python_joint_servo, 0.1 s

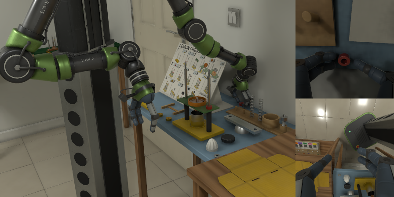R joints -50 -42 133 -39 -81 -102, 220 -160 211, 0 0 -100, -91 42 0, 60, tips 0 -39 145, 12 37 146, -12 38 147. L joints 43 20 41 -43 -70 -57, 361 584 5, 7 9 -99, -81 59 -1, 36, tips 0 27 129, 12 -26 131, -12 -26 130. Torso joints 767. Base. Camera 764 -1101 732, -45 81 -37, 88 47 -7
right.servo_j([-0.879, -0.741, 2.326, -0.681, -1.419, -1.775])
right.gripper.move(0.060)
right.move_thumb(0.000, -0.039, 0.145)
right.move_index(0.012, 0.037, 0.146)
right.move_middle(-0.012, 0.038, 0.147)
left.servo_j([0.753, 0.341, 0.715, -0.757, -1.216, -1.002])
left.gripper.move(0.036)
left.move_thumb(0.000, 0.027, 0.129)
left.move_index(0.012, -0.026, 0.131)
left.move_middle(-0.012, -0.026, 0.130)
torso.move(0.767)
base.move(0.000, 0.000, 0.000)

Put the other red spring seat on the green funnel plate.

right.move_thumb(0.000, -0.040, 0.146)
left.servo_j([0.754, 0.349, 0.694, -0.760, -1.206, -0.993])
left.move_thumb(0.000, 0.027, 0.130)
left.move_middle(-0.012, -0.026, 0.131)
